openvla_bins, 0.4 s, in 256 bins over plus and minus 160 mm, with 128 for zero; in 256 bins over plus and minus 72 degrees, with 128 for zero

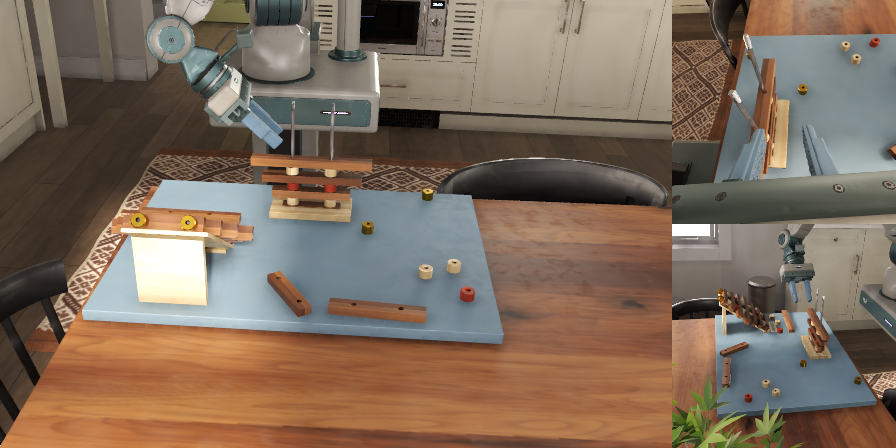R -104 -149 1223, 69 61 39, 6 48 -87, 38. Camera 1402, 3 -88 -48

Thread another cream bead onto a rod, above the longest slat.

176 170 97 128 114 121 89
